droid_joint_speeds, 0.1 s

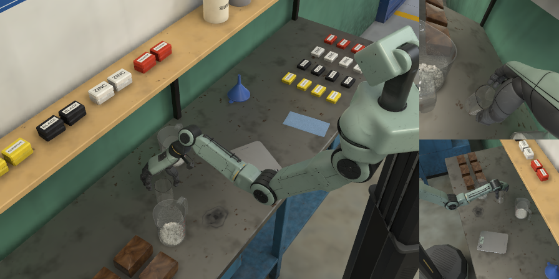R joints 44 34 72 25 -79 -43, 632 -398 99, 0 0 -100, 100 0 0, 83, tips 20 5 149, 27 106 150, 5 107 150, -16 108 145. Torso joints 721. Camera 572 836 1539, -8 -71 -70, -99 13 -3

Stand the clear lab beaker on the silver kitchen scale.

[0.00, -0.03, -0.14, 0.02, 0.15, -0.07, 0.44, 0.000, 0.043, -0.003, 0.000, -0.042, 0.000, 0.000, -0.036, 0.000, 0.000, -0.037, 0.000, 0.000]
